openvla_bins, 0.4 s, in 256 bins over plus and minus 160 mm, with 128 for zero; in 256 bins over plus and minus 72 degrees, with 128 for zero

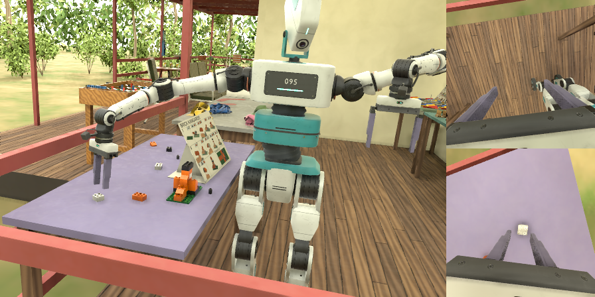R -473 135 1468, -12 97 19, -75 -21 63, 52. L 566 -8 1288, -7 96 26, -97 -12 19, 128. Base. Camera 618, 7 -96 -26

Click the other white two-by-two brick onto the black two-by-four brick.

122 136 128 128 125 128 104 128 128 128 128 128 128 255 128 128 128
